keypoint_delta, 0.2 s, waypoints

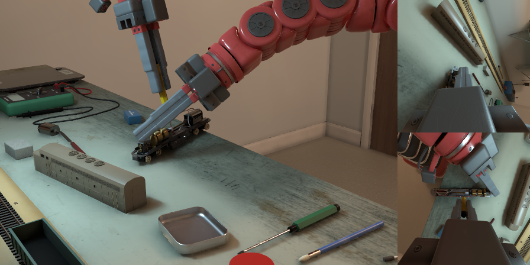R -68 187 801, 21 97 -13, -59 2 -81, 10. L -90 240 711, -78 57 -27, -61 -78 11, 0. Camera 1140, -1 32 95, 100 3 0

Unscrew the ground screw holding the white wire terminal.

R500501500490501495509499505 L500501500500502500500502500
